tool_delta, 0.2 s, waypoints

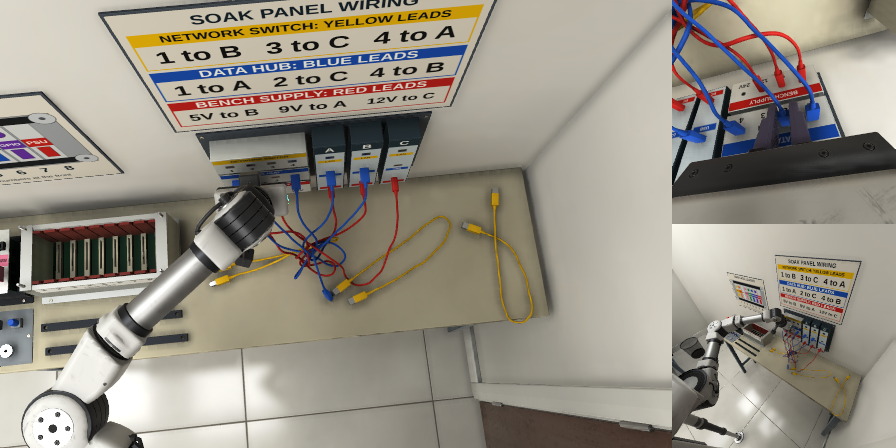R -135 997 318, -5 88 48, -100 0 -9, 15. Base. Camera 1189, 0 97 25, 100 0 0

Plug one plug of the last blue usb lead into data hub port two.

R501500499500500500510 B500500500
